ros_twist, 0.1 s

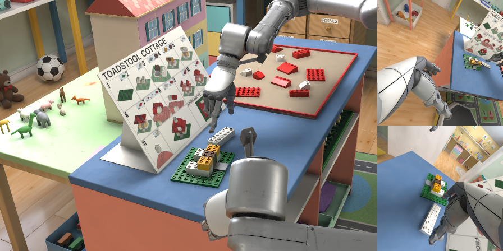R 582 -236 70, 0 -1 -100, 62 78 0, 73, tips 9 -10 133, 17 110 135, 7 47 80, -11 43 71. L 603 299 176, -53 -63 -57, -83 25 50, 104, tips 9 10 133, 25 -112 135, 6 -113 135, -11 -113 131. Base. Camera 719 974 716, -3 -88 -48, -100 7 -7

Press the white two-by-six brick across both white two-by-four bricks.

right_twist: {linear: {x: 0.003, y: -0.004, z: -0.016}, angular: {x: 0.00, y: 0.00, z: 0.00}}
right_gripper: {position: 0.073}
right_thumb: {thumb_x: 0.000, thumb_y: 0.000, thumb_z: 0.000}
right_index: {index_x: 0.000, index_y: 0.000, index_z: 0.000}
right_middle: {middle_x: 0.000, middle_y: 0.000, middle_z: 0.000}
right_ring: {ring_x: 0.000, ring_y: 0.000, ring_z: 0.000}
left_twist: {linear: {x: 0.000, y: 0.000, z: 0.000}, angular: {x: 0.00, y: 0.00, z: 0.00}}
left_gripper: {position: 0.104}
left_thumb: {thumb_x: 0.000, thumb_y: 0.000, thumb_z: 0.000}
left_index: {index_x: 0.000, index_y: 0.000, index_z: 0.000}
left_middle: {middle_x: 0.000, middle_y: 0.000, middle_z: 0.000}
left_ring: {ring_x: 0.000, ring_y: 0.000, ring_z: 0.000}
cmd_vel: {linear: {x: 0.000, y: 0.000}, angular: {z: 0.00}}
